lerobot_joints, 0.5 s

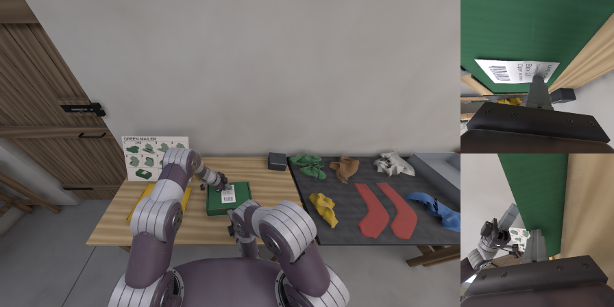R joints -36 45 85 66 14 -94 -83, 401 -6 62, 91 37 -20, -21 -2 -98, 0. L joints -8 55 15 85 -101 -33 26, 536 -2 96, 18 -57 -80, 98 6 18, 0. Torso joints 770. Base. Camera 25 0 851, 73 -1 -69, -1 -100 0
{"right_j1.pos": -36.4, "right_j2.pos": 44.8, "right_j3.pos": 84.8, "right_j4.pos": 66.5, "right_j5.pos": 14.3, "right_j6.pos": -93.9, "right_j7.pos": -82.6, "right_grip.pos": 0, "left_j1.pos": -8.4, "left_j2.pos": 55.2, "left_j3.pos": 14.7, "left_j4.pos": 84.9, "left_j5.pos": -100.6, "left_j6.pos": -33.0, "left_j7.pos": 26.5, "left_grip.pos": 0, "t1.pos": 769.8, "forward.pos": 0.0, "left.pos": 0.0, "turn_left.pos": 0.0}

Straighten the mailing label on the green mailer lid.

{"right_j1.pos": -36.1, "right_j2.pos": 44.6, "right_j3.pos": 84.6, "right_j4.pos": 66.6, "right_j5.pos": 13.9, "right_j6.pos": -93.3, "right_j7.pos": -82.7, "right_grip.pos": 0, "left_j1.pos": -9.8, "left_j2.pos": 48.5, "left_j3.pos": 22.2, "left_j4.pos": 91.5, "left_j5.pos": -89.2, "left_j6.pos": -32.0, "left_j7.pos": 14.3, "left_grip.pos": 0, "t1.pos": 769.4, "forward.pos": -0.1, "left.pos": -0.1, "turn_left.pos": 0.0}
